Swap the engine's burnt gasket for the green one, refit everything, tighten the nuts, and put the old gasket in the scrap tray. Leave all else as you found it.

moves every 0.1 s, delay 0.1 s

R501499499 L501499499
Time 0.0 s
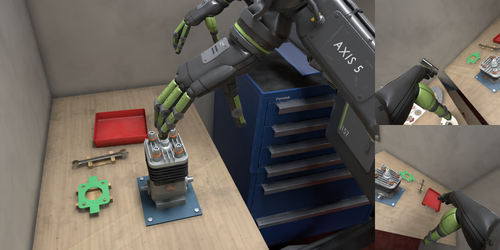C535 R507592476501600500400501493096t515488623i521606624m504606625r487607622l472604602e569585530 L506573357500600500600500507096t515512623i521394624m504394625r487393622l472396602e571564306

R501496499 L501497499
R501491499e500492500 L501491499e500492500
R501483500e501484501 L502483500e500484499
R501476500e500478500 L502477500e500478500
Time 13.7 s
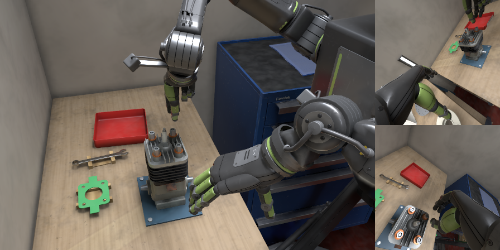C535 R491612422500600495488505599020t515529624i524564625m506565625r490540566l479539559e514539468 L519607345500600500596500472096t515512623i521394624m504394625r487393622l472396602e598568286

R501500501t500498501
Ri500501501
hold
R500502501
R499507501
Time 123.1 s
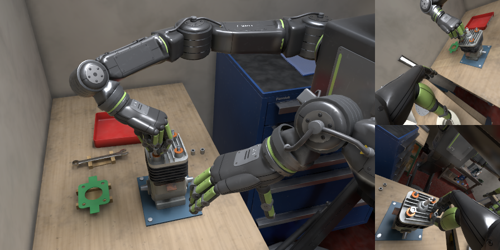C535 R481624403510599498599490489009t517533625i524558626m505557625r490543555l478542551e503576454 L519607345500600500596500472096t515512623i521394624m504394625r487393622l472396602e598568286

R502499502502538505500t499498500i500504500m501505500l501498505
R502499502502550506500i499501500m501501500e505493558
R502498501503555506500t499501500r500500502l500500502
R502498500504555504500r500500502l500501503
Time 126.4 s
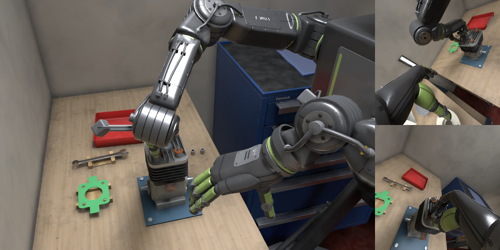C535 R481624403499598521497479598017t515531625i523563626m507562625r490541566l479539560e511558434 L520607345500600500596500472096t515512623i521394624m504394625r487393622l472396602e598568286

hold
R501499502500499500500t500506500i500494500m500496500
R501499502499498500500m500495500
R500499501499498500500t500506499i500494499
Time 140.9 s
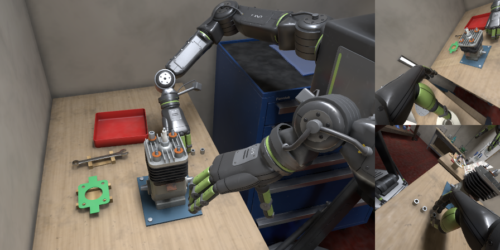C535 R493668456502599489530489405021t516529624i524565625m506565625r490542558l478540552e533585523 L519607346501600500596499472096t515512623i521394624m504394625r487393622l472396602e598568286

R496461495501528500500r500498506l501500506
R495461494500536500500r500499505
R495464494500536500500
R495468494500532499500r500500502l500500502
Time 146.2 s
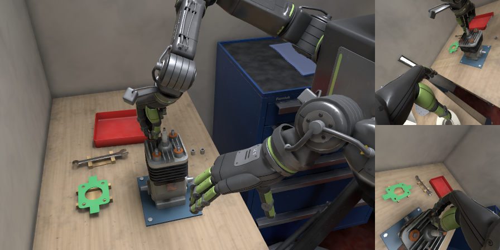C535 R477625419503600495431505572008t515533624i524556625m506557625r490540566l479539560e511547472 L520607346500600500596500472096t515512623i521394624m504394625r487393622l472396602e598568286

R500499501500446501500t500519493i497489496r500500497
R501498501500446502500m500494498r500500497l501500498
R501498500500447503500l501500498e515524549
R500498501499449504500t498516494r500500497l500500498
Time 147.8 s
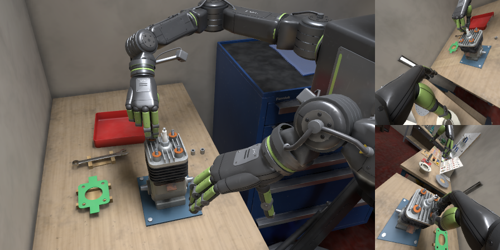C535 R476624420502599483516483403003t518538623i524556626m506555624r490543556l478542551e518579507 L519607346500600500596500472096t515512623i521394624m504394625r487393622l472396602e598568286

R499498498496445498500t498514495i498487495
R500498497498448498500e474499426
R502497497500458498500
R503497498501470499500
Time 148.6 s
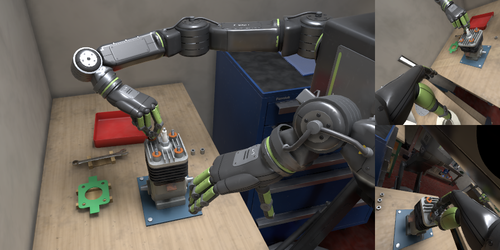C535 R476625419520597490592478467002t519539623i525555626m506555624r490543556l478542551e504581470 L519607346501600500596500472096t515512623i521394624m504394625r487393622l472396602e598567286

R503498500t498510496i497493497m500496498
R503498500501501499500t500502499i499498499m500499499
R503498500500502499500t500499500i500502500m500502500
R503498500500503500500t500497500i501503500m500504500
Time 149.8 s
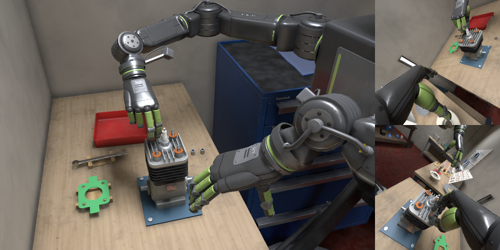C535 R476624420506598483533482407012t519533624i525560626m506560624r490543556l478542551e516579505 L519607346500600500596500472096t515512623i521394624m504394625r487393622l472396602e598568286

R501499498504536500500r500499502e513485515
R501500498504534499500t498499501i499501500r500500502l500500503
R502498499504533499500i499500500r500500502l500500503
R502498499504532499500l500500503
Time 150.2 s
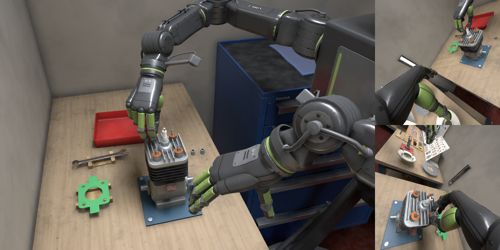C535 R476624420497599490469489406014t518533624i525563626m506561625r490541558l478540553e522573513 L519607346501600500596499472096t515512623i521394624m504394625r487393622l472396602e598568286

R501498499503533498500t499499500m500501500r500500502l501499503e496487493
R500499499503535497500r500500502l501499503
R499498499503537497500t499499500
R500498499502542496500r500500502l500500502
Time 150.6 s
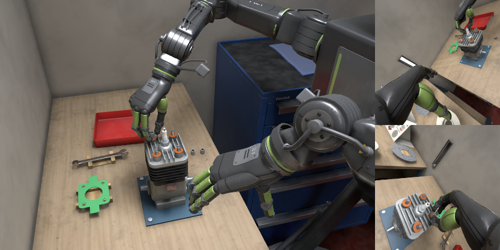C535 R477624420498600496427496432015t516532624i524563626m506562625r490541561l478539557e521568511 L519607346501600500596500472096t515512623i521394624m504394625r487393622l472396602e598568286

R500499499502549496500r500500502e480486468
R500499499501553496500r500500502
R500498500500555497500r500500502l501500501
R501499500500555498500r500500502e481493454
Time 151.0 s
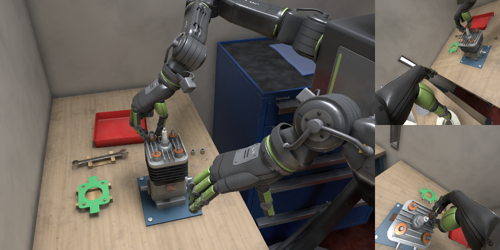C535 R476624420503600498400503495016t515531624i524563626m506562625r490541564l478539559e513564498 L519607346500600500596500472096t515512623i521394624m504394625r487393622l472396602e598568286

R502500500501555499500
R502500501502555500500r500499501e487495451
R503501500503555500500e494482451
R502499500504555501500e499476448
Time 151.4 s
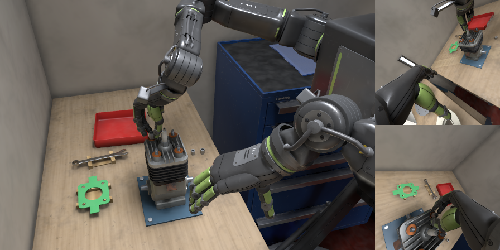C535 R476625419503600495422505563016t515531624i524563626m506562625r490541565l479539560e507561478 L519607346501600500596500472096t515512623i521394624m504394625r487393622l472396602e598568286

R502498500505555502500e501483450
R502498499505549501500e501493458
R501498499505538500500e501500468
R500499500503523499500
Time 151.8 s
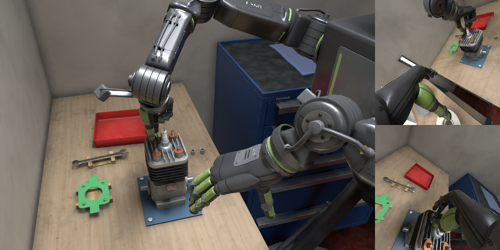C535 R477625419499600501494499600016t515531624i524563626m506562625r490540566l479539560e507554458 L520607345500600500596500472096t515512623i521394624m504394625r487393622l472396602e598568286

R500500501501509500500
R501499502500502500500
hold
hold
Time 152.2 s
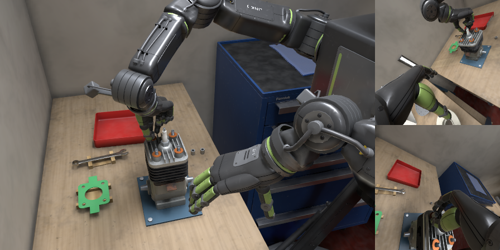C535 R477625419501600505524495597016t515531624i524563626m506562625r490540566l479539560e507555453 L519607346501600500596500472096t515512623i521394624m504394625r487393622l472396602e598568286

R501500501500499500500t500505500i499494500m500496501
R501500501500498500500
R501500501499498500500t500505500i500494500m500495500
R501499501499496500500t500500499i500494500m500494500
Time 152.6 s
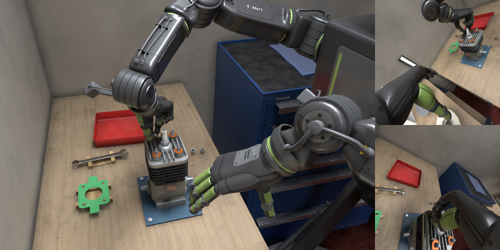C535 R477625419501600505522495597011t515533625i524559626m506560626r490540566l479539560e507555454 L519607345500600500596500472096t515512623i521394624m504394625r487393622l472396602e598568286

R501499502498487501500i500499499m501494499
R501499502497476501500m500495500
R501499501495463500500t500508499i499496499m500499499e504487520
R500499501494451499500t501513497i499493498m500498498r500501498l500500497
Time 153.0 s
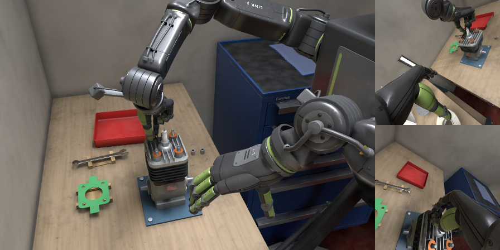C535 R477625419500600502502498600008t515533624i524557625m506554626r490540566l479539560e507553457 L519607346500600500596500472096t515512623i521394624m504394625r487393622l472396602e598568286

R500499501495446498500t501513497i499491498m500497497r500500497e507488536
R499499502497446498500t501513496i498492497m500495497l501500497
R500499501498446499500t501514496i498492497m499493497r500500497l501501497
R500499500499446499500t501514495r500500497e507512549
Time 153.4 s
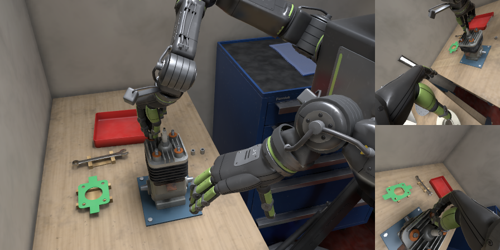C535 R477625419502600496439505579004t516536624i524555626m506555625r490540564l479539557e510548473 L520607345500600500596500472096t515512623i521394624m504394625r487393622l472396602e598568286

R500499500500446500500m500494497l500500498
R500499500500446502500i498492497r500500497l500500498
R502498500499446504500
R502498500499448505500e517523542
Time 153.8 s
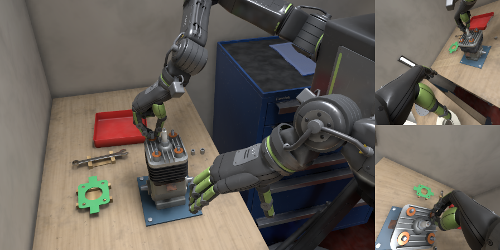C535 R476624420504600499400504498004t516535624i524555625m506554625r490540560l479540554e515553494 L519607346500600500596500472096t515512623i521394624m504394625r487393622l472396602e598568286

R502499500498455505500t500514495m500495497r500501498l500501498
R502499500497462504500
R502499500497465503500
R501499500497467503500m500495498r500501499l500501499
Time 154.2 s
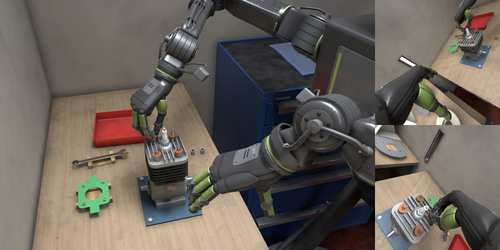C535 R476624420498600497420497440003t516536624i524555626m506554625r490541558l478541552e521562509 L519607346501600500596500472096t515512623i521394624m504394625r487393622l472396602e598568286

R501499500497469503500e503515508
R501499501496470503500e500522505
R501499501496469502500i498491497r499501499e496526500
R500499501496465501500e490528492
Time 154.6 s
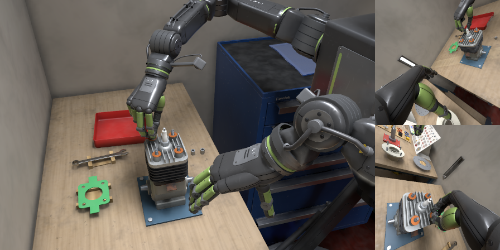C535 R476624420496599490463489408003t516536624i524555626m506555625r490542557l478542551e523568513 L519607346500600500596500472096t515512623i521394624m504394625r487393622l472396602e598568286

R500499501496463501500e486527486
R500499500495460500500
R500499500495453499500
R499499499495447499500
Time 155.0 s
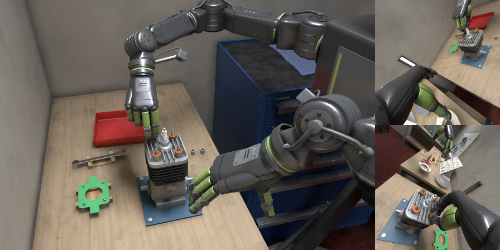C535 R476624420503599483516483403003t516537624i525556626m507555625r490542556l478542551e518579507 L519607346500600500596500472096t515512623i521394624m504394625r487393622l472396602e598568286

R499499499497445498500
R500498498499448498500t500511497i497490496r500501500e475499426
R501498498500458499500
R502498499501471500500
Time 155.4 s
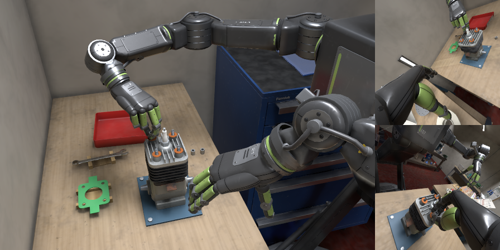C535 R475624420518597485580477444003t516538623i525556626m507556626r490542556l478542551e506582480 L519607346501600500596499472096t515512623i521394624m504394625r487393622l472396602e598568286

R502498500501485501500
Rt501513496i497492497
hold
R502498501
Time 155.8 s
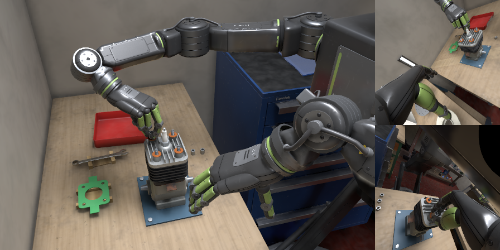C535 R476625419521597490592477467003t515537624i525555626m507555626r490543556l478542551e504582469 L519607346501600500596500472096t515512623i521394624m504394625r487393622l472396602e598567286

Rt501508497i499494498m499496498
R502498501501501500500t500502499i500498499m500499499
Rt500498500i500501500m500502500
R502498501500502500500t500496500i500504500m501504500
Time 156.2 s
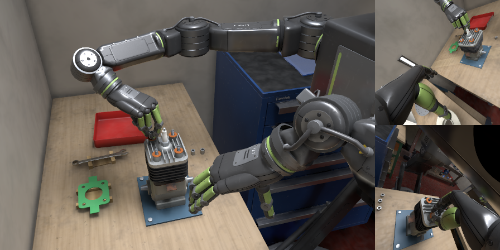C535 R476624419520597491592478467004t515537624i525556626m506555626r490543556l478542551e504581469 L519607346501600500596500472096t515512623i521394624m504394625r487393622l472396602e598567286

R502499501500505500500t500494500i500508500m500507500r500500501l500500501e501499505
R502499501500515500500t500494500i500507499m500507499r500498503l501498503e502498519
R502499502500527500500t500497500i499504499r500497504l500499503
R503499503500540501500t500500501m500502500r500497504l501498505
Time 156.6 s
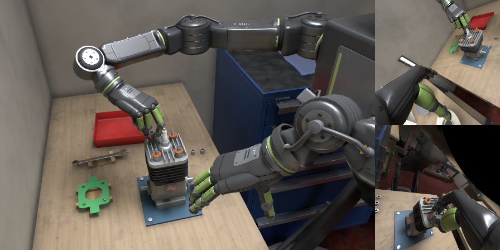C535 R476624419520598490589478461014t515532624i525561626m507561626r490543557l478542551e504581474 L519607346500600500596500472096t515512623i521394624m504394625r487393622l472396602e598568286

R503498502501550502500t500501500i499499500r500499506l500499503e524497567
R503499501503555502500t500501500m500499500
R503499500504553502500l500500502
R503498499504546501500m500499500r500500502e525488536
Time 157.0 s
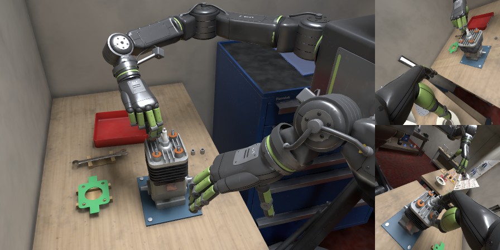C535 R476624420507598483538481410018t515531624i524563625m506564625r490540564l478539556e514580501 L519607346500600500596500472096t515512623i521394624m504394625r487393622l472396602e598568286

R502498498504539501500l501500502
R502498497504535501500r500500501
R502499498504534499500l501500501e507487507
R502498499503533498500l500500501
